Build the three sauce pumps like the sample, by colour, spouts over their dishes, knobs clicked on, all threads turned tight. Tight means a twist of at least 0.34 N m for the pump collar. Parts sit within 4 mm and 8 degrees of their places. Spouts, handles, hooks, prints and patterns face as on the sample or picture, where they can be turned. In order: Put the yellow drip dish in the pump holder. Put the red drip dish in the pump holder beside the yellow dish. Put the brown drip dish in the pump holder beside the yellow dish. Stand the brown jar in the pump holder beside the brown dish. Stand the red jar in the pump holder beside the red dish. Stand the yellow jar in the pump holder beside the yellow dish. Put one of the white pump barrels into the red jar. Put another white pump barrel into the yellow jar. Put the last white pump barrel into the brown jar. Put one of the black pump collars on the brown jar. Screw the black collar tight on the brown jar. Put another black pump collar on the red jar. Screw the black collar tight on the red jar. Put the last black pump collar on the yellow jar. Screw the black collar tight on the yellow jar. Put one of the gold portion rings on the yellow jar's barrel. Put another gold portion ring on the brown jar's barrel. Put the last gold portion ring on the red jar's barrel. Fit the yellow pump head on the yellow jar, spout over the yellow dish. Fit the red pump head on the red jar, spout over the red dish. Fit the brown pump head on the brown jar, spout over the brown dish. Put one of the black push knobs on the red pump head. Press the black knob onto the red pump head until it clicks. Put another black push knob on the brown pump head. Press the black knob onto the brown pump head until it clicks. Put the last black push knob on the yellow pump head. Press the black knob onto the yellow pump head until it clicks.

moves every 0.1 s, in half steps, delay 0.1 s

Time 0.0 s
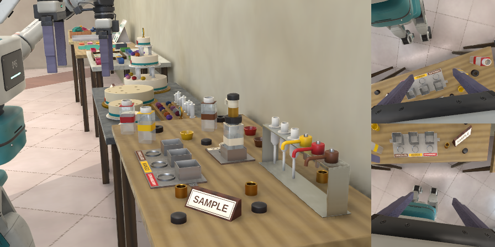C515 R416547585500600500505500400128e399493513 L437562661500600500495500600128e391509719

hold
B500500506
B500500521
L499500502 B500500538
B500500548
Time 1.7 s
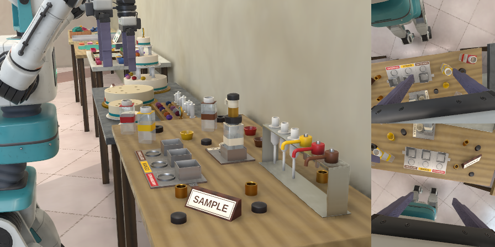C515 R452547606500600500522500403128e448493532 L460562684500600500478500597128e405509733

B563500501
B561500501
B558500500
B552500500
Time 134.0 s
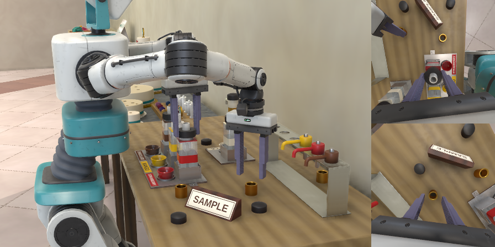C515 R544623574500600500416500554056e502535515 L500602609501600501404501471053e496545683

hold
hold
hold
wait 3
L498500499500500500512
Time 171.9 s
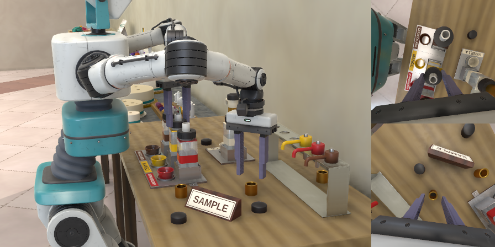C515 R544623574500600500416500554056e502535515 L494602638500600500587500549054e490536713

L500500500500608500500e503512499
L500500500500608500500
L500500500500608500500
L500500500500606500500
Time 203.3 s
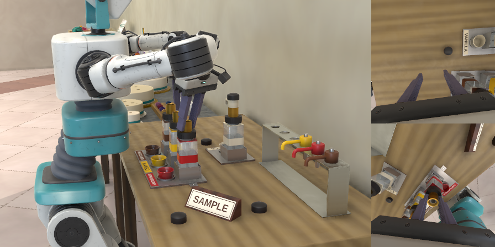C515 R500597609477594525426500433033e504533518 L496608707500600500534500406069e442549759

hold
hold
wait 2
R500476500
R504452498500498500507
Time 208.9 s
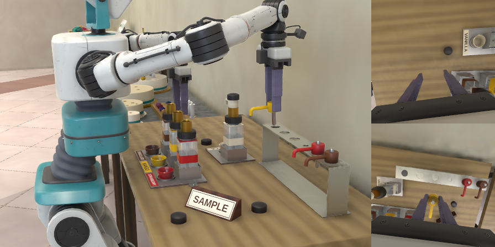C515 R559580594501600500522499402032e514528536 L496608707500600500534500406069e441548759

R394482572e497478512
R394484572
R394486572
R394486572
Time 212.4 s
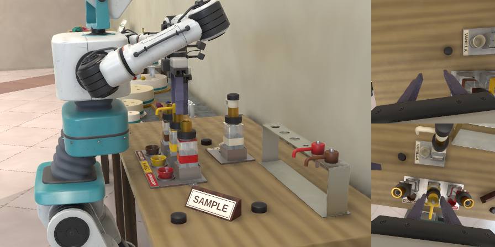C515 R494592638499600500522500403046e516517567 L496608707500600500534500406069e441548759

R502474501
R507448497501500498508
R524440479
R551444458501500498500
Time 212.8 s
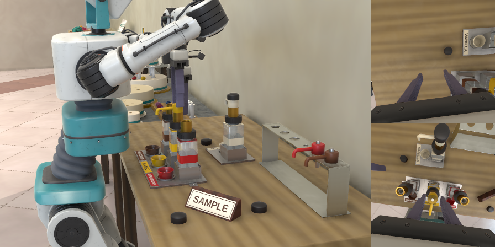C515 R495584637500600501523501403046e515515565 L496608708500600500534500406069e441548759

R575462440500500496500e491502425
R588484427500500496500e491514418
R594496423500500496500e492526419
R596502420499500495500e489528424
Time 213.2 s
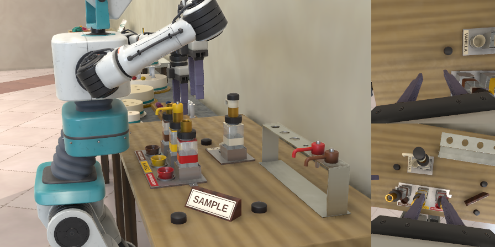C515 R512577623503600502523501403054e513515549 L496608707500600500534500406069e441548759

R595506422500500493500
R595506422
R595508422499500495500
R597508423500500493500
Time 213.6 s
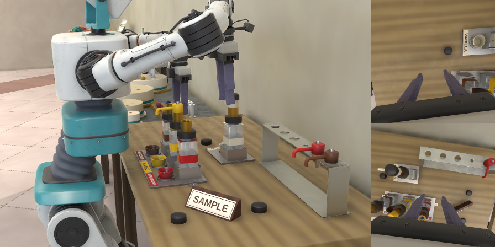C515 R533578605506600502523501403054e511523534 L496608707501600500534500406069e441548759

R596508424500500493500e482518459
R594510423500502493500
R597510423500502493500
R597512423501500494500
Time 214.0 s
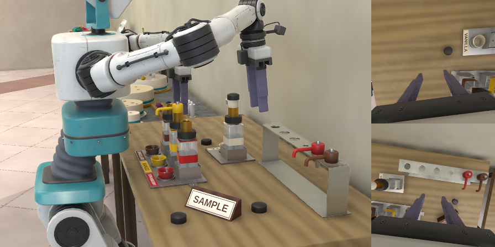C515 R554580588510599503522501402054e507528525 L496608707501600500534500406069e441548759

R596514424501500494500
R595516426500500493500
R590520430500500493500
R581524439500500493500
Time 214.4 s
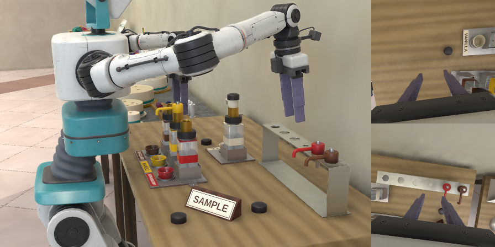C515 R575583570513599504522501403054e507532523 L496608707501600500534500406069e441548759

R559528456
R535526477500500496500
R517514491
hold
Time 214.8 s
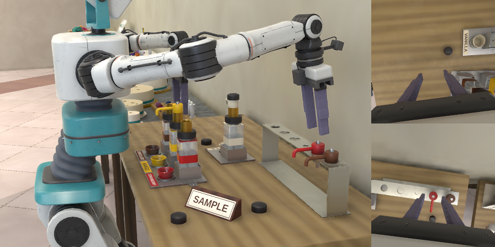C515 R586589561516599505522501403054e509535524 L496608707500600500534500406069e441548759

hold
hold
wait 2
R499500502
hold
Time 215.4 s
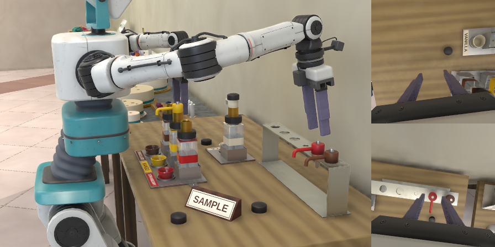C515 R586589561517599504522501403054e509535524 L496608707500600500534500406069e441548759

hold
hold
R499516502e500496500
R499534502e499502497
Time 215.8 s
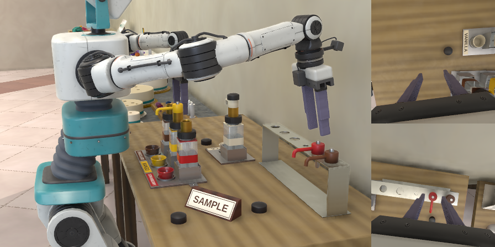C515 R586589562517599504522501403054e509535524 L496608707500600500534500406069e441548759

R500546500e498518492
R501550498e500520493
R500542500500502500500
R500530500
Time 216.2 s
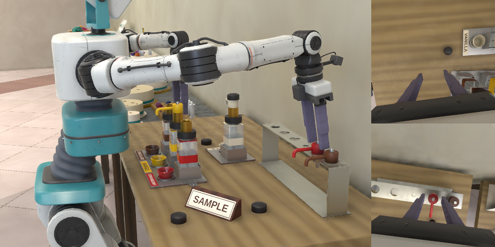C515 R586600562516599504522501402054e509538523 L496608707500600500534500406069e441548759

R500514500
hold
R500500500
R500500500500500500460
R500500500500500500460
R500500500500500500460
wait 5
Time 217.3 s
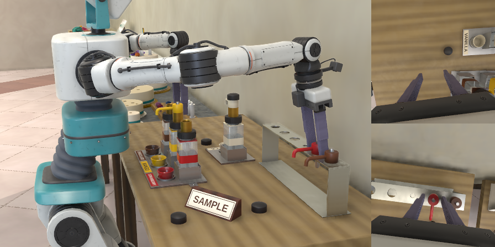C515 R586602562517599504522500402054e509539523 L496608707500600500534500406069e441548759

hold
R500500500500500500467
hold
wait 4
R500476500
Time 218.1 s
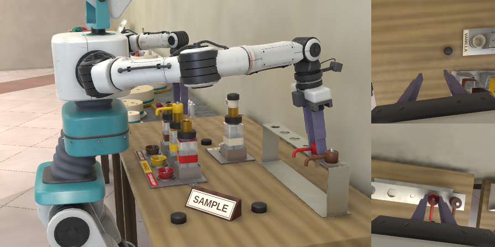C515 R586602562517599504522500402032e509539523 L496608707500600500534500406069e441548759

R497450501
R485428510
R465420519
R433430539
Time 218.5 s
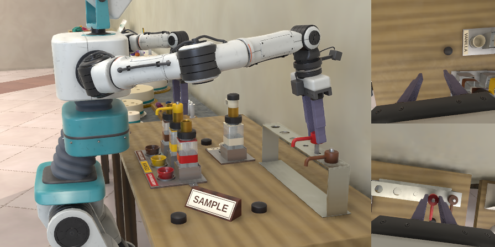C515 R585593562517598504521500402033e508536523 L496608707500600500534500406069e441548759

R410450549
R401468553
R397474555
R396478557e484484488
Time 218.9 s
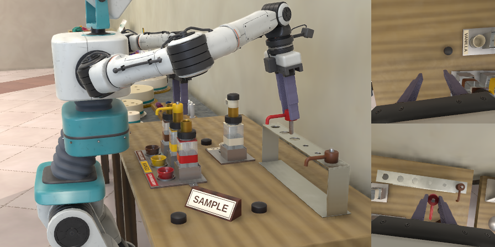C515 R567581572518598504522500402032e503532518 L496608707500600500534500406069e441548759

R395482556e489480496
R395484556e495480501
R395484559
R395486559
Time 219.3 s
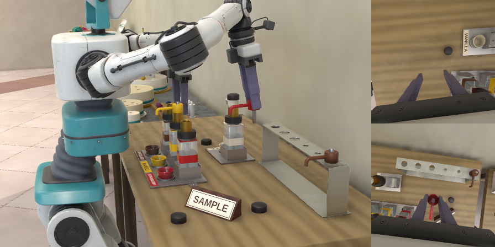C515 R544576585518598504521500402032e501528516 L496608707500600500534500406069e441548759

R394488558
R394490558
R394492558e509456543
R399498556e509454547
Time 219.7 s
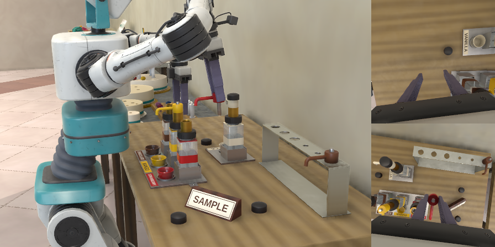C515 R521573597518598503521500402032e503522522 L496608707500600500534500406069e441547759

R410504549e509460547
R435512536
R461518523
R481514512
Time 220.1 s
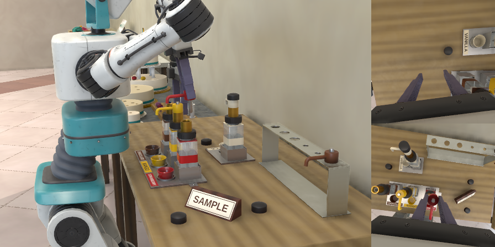C515 R502574607518598503521499402032e504513531 L496608708500600500534500406069e441548759

hold
hold
hold
R502518501
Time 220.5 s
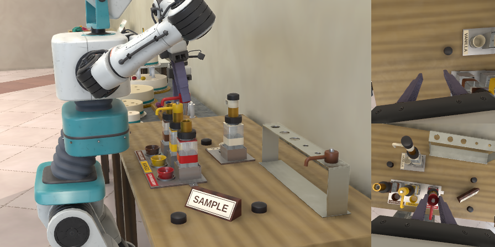C515 R500576609517599504522500402032e505513533 L496608707500600500534500406069e441548759

R502536501
R500538500
R500534500
R500536500
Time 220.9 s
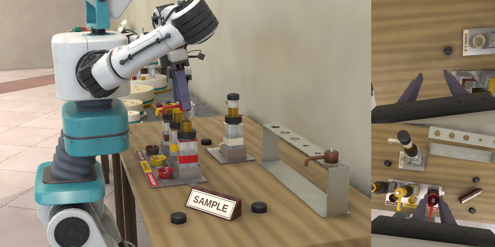C515 R500583609517599504522500402032e507515533 L496608707500600500534500406069e441548759

R500542500
R500544500
R500538500e507512504
R500524500e502502501
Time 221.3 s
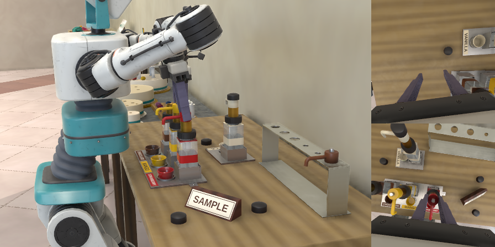C515 R500590609517598504521500402033e509519534 L496608707501600500534500406069e441548759

Re503506502
hold
hold
R498514499
R498508499499500502514
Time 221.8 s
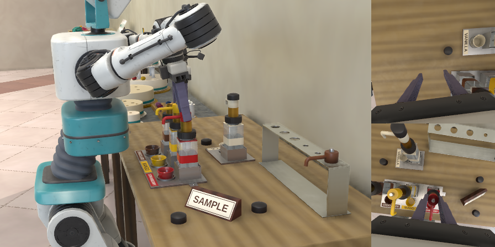C515 R500590609518598504521500402032e509518534 L495608707501600500534500406069e441548759

R498506499
hold
R500504500
hold
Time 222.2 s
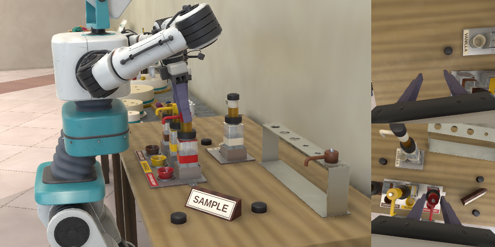C515 R500591609517598503521500402046e509519534 L496608708500600500534500406069e441548759

hold
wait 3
R501500498
hold
hold
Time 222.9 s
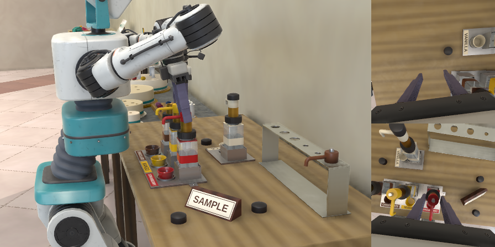C515 R500591609517598503521500402046e509519534 L496608707500600500534500406069e441548759

hold
R500474500
R504448498500504500508
R523440485501522503500
R543446470500544504500
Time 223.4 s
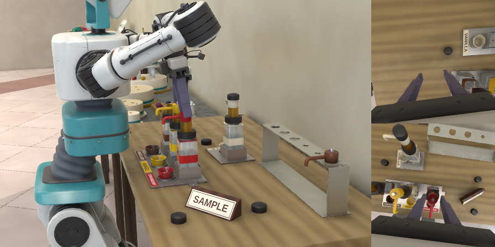C515 R501585608517598503520500402046e508517533 L496608707500600500534500406069e441548759

R562464455500562507500e478500466
R574484446500574507500e481508465
R579496442502578508500e484516467
R579502442502580508500e488518470
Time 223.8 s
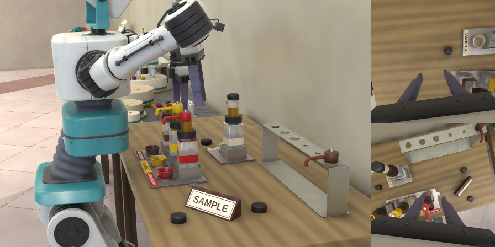C515 R513577599512599498476501403054e503517526 L496608707500600500534500406069e441548759

R580504443503582507500e491518476
R583504442504582505500e491518476
R584506441507584504500e492518479
R585508439508586502500e492516482
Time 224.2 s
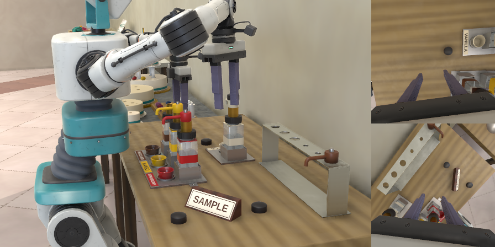C515 R533577585502600497418500442054e500522519 L496608707501600500534500406069e441548759

R588510438509586501500e494514487
R589510441509588501500
R589508441508586498500
R588510443508584495500
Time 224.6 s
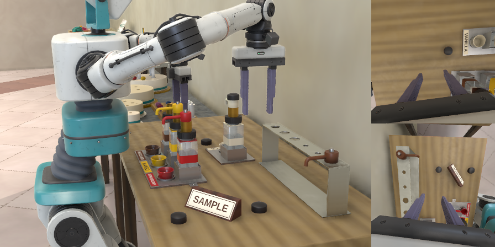C515 R553579571499600504400499507054e500525517 L496608707500600500534500406069e441548759

R585510443508584495500
R585512443506582494500
R584514445505580491500e510498511
R582516449505578491500
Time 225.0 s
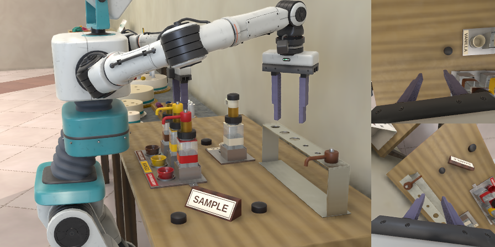C515 R569581559504600508419499559054e501527518 L496608707501600500534500406069e441548759

R578516451503574490500
R571524454503568490500
R553526466502550492500
R533524480499530495500
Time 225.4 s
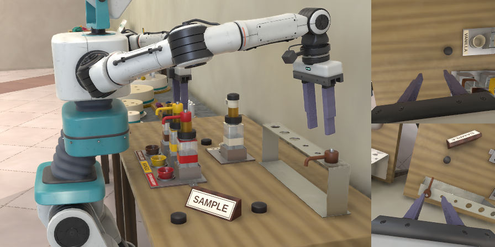C515 R585586547514599506465499594054e505528521 L496608707501600500534500406069e441548759

R517514494498512496500
R506506501499502497500
hold
R500500500
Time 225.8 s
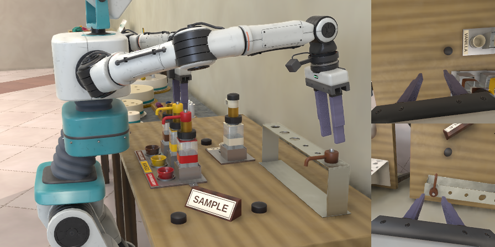C515 R590589544517599504478500598054e506529523 L496608707500600500534500406069e441548759

R500502500
R499516502
R499532502
R500544500
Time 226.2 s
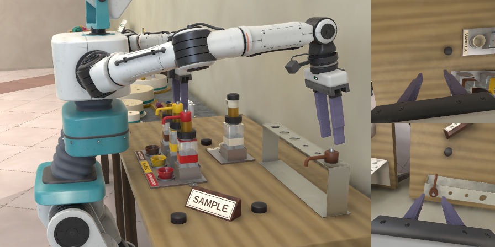C515 R590591544517598504478500598054e506530522 L496608707500600500534500406069e441548759

R500548500
R500542500
R500530500
R500516500
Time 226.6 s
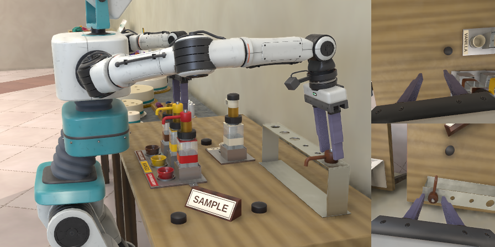C515 R590600545517599504478500598054e506534521 L496608707500600500534500406069e441548759

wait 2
R500500500500500500460
R500500500500500500460
R500500500500500500460
hold
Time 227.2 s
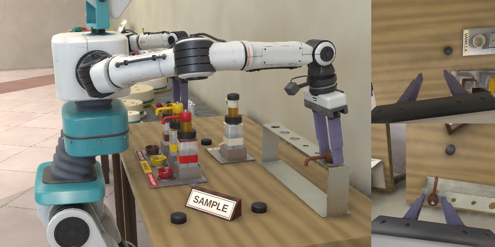C515 R590602544517598504478500598054e506534521 L496608707500600500534500406069e441548759

R500500500500500500460
R500500500500500500490
R500500500500500500490
R500500500500500500490
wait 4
R500474500
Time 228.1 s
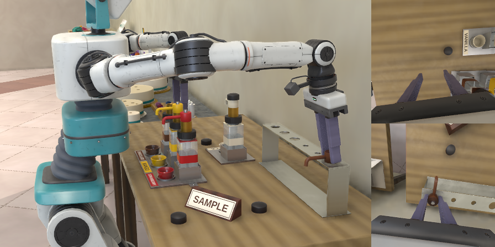C515 R590602544517598504478500598032e506534521 L496608707500600500534500406069e441548759

R498448503
R483428520
R467424541e483460497
R443436573
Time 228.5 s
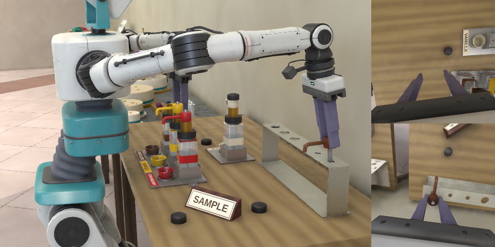C515 R588591547518598503478501598033e505531521 L496608707500600501534500406069e441548759

R428458585
R421474590
R420480592
R421482595
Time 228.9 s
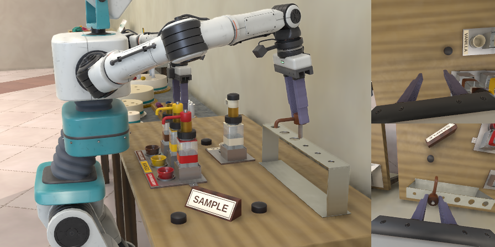C515 R572582566518598503478501598032e501525519 L496608707500600500534500406069e441548759

R420484596e501476514
R420486596e503470523
R421488595e508470530
R421488595e511468537
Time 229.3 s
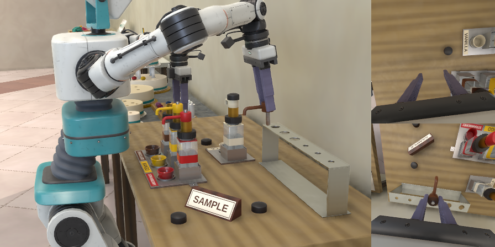C515 R554578587518598503478501598032e501519522 L496608707500600500534500406069e441548759

R420490596502500501500e513466545
R420490596e512464554
R421490595
R421490595
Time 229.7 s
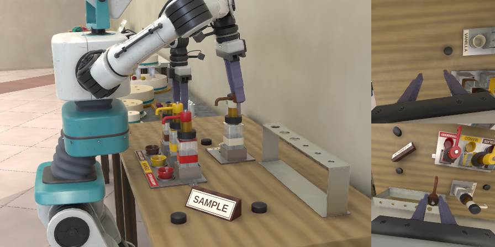C515 R537576608518598503478501598032e504511532 L496608707500600501534500406069e442548759

R421490595
R421490595
R421490595e496462589
R421492595e489464593
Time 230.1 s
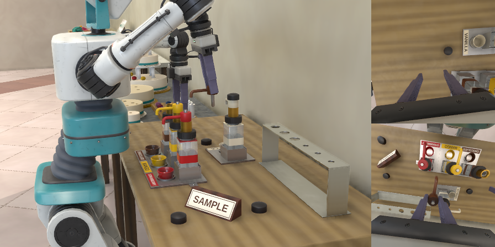C515 R517574632517598503478501598032e505501555 L496608707500600501534500406069e442548759

R421494595502500501500e485472596
R421496595e480478597
R422498593
R425502588
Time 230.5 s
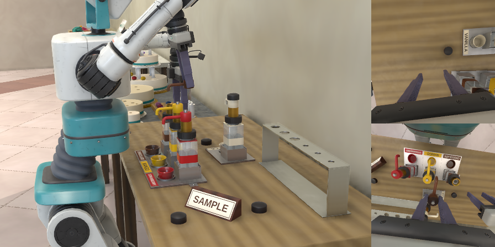C515 R501573651517598503478501598032e502496572 L496608707500600501534500406069e442548759

R432506579
R452514558
R470516535
R488510516
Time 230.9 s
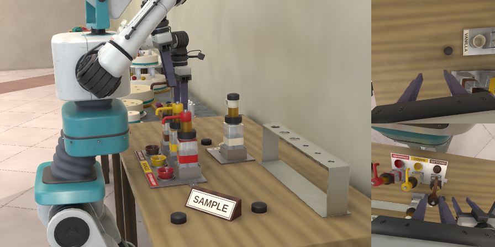C515 R488575666517598503478501598032e496495591 L496608708500600500534500406069e442548759

hold
hold
hold
R500518500
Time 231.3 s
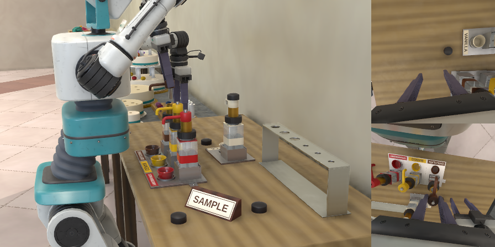C515 R488576667517598504478500598032e496496593 L496608707500600500534500406069e441548759

R500536500
R500540500500498500500
R500536500
R498538499
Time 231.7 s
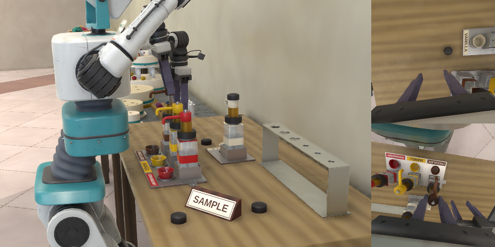C515 R488583667517598504477500597032e497498595 L496608707500600500534500406069e441548759

R500542500
R502550501
R500546500
R500530500
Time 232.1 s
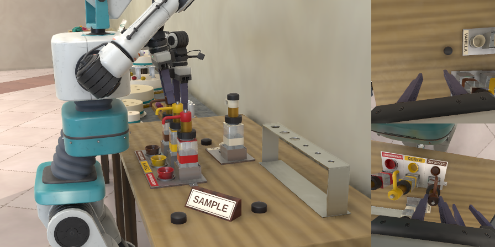C515 R487590667517598504478500597033e498500597 L496608707501600500534500406069e441548759

hold
R500526500
hold
R500524500
R500516500
R500508500499500502514
R498506499
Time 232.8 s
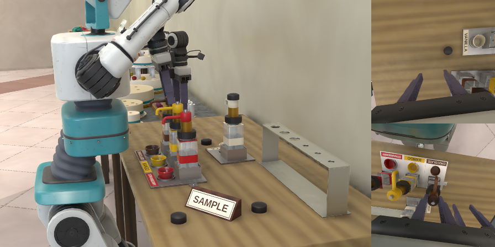C515 R488590667517598504478500597032e498500597 L496608707501600501534500406069e441548759

hold
hold
hold
hold
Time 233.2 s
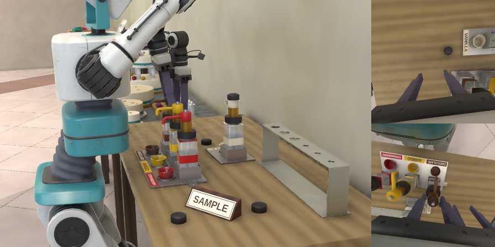C515 R487591667517599504478500597046e498500597 L496608707500600500534500406069e441548759

hold
hold
R502474501
R504444498500500500514
R512422479
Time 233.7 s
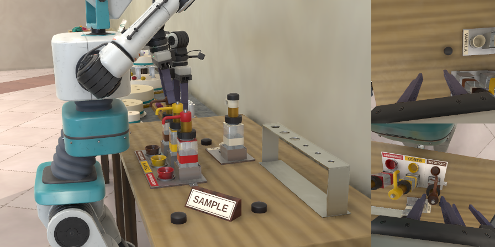C515 R488587667517599504478500597046e498500596 L496608708500600500534500406069e441548759

R525418454499500502500
R541450422499500506500
R557490399498500508500
R563518391497500510500
